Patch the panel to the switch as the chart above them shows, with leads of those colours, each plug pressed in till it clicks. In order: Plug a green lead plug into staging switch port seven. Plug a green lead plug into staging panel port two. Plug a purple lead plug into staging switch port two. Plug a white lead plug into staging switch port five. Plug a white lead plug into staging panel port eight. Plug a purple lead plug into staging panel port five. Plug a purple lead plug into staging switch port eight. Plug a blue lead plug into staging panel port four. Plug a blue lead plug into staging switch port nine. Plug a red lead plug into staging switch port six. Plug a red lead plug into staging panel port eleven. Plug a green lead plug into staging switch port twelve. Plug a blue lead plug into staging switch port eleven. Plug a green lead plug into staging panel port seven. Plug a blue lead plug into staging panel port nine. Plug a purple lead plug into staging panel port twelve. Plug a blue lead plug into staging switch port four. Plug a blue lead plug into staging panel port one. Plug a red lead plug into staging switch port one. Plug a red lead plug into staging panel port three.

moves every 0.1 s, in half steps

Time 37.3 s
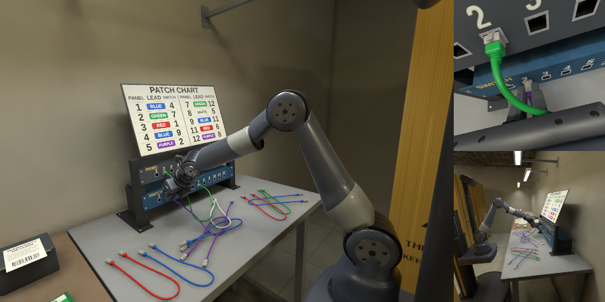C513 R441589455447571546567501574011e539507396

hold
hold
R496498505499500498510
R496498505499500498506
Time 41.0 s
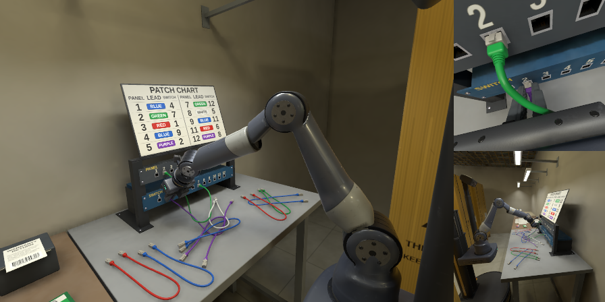C513 R441589455450572548569500573015e537508396

hold
hold
R501502502
R506502498
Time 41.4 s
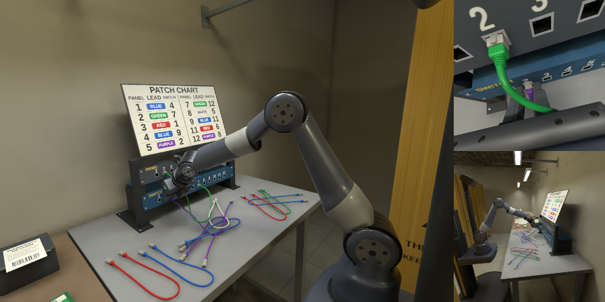C513 R441590455449571548569500573018e537508396

R510504493
R514506488
R514506488
R513502491
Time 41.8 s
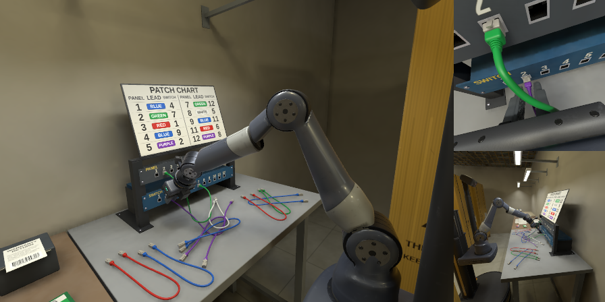C513 R443591454450572548569500573018e539507395

R510502493
hold
hold
R503498501498500501483
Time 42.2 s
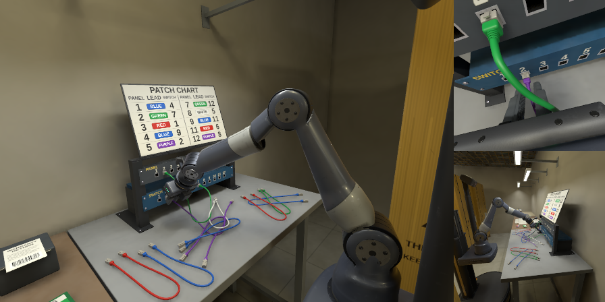C513 R444591453450572548569500573018e539507394

hold
hold
hold
hold
hold
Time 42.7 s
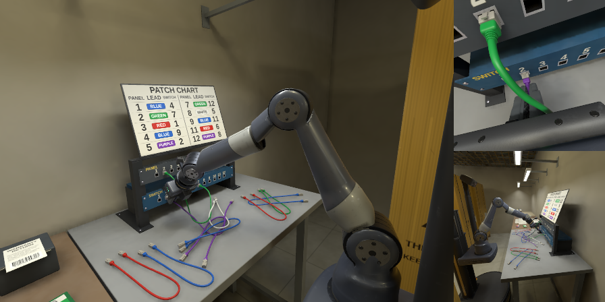C513 R444591453450572547569500573005e539507394

R498498504
R493498507
R489498512
R484498515
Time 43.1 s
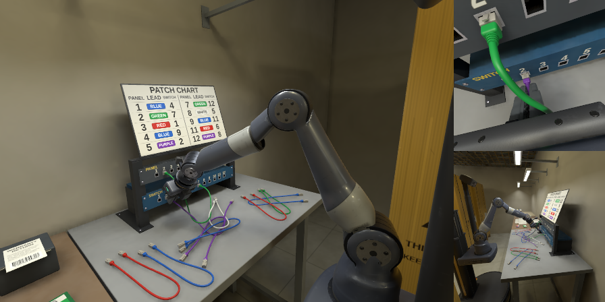C513 R444591453450573547569500573005e539507395

R483498518
R482500519
hold
hold
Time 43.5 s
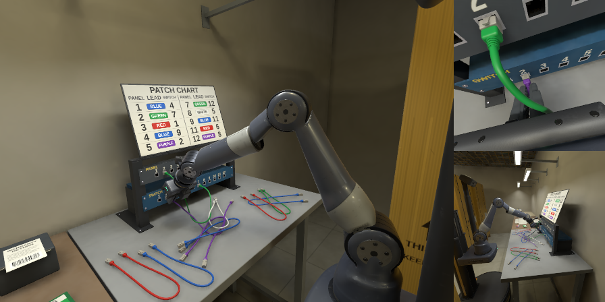C513 R443591453451574546569500573005e538508395

R490500511
R496500505
R498500504
R498498504
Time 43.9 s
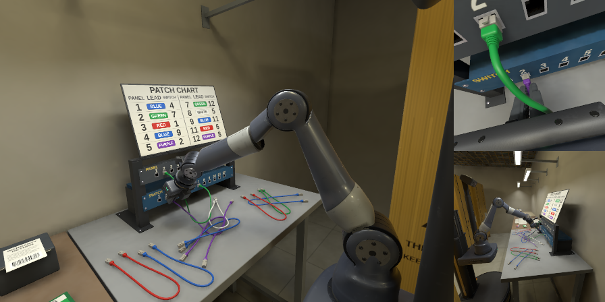C513 R443591453450573547569500573005e539507395

hold
hold
R498498504501500502514
hold
hold
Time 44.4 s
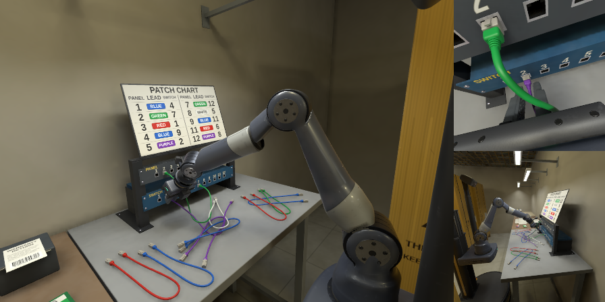C513 R443591454450572547569500573019e539507395

hold
R507492496
R519476485
R528456477
